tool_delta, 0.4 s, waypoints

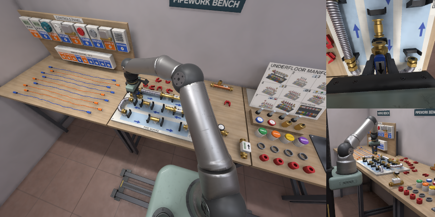R -173 597 543, 0 100 0, -28 0 -96, 25. Base. Camera 708, 0 81 59, 100 0 0

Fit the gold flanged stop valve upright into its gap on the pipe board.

R499499513500492500475
